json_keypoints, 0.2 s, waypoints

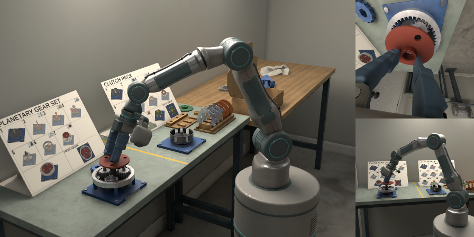R 460 470 135, 19 41 -89, -91 41 -1, 34. Base. Camera -450 1593 838, 46 -81 -36, -87 -49 -2
{"arm": {"points": [436.8, 421.4, 241.7, 484.4, 459.1, 134.7, 434.9, 481.4, 134.3]}, "base": [0.0, 0.0, 0.000]}

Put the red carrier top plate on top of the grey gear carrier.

{"arm": {"points": [437.5, 429.6, 236.7, 469.5, 475.1, 129.9, 451.2, 483.1, 129.7]}, "base": [0.0, -0.2, 0.000]}
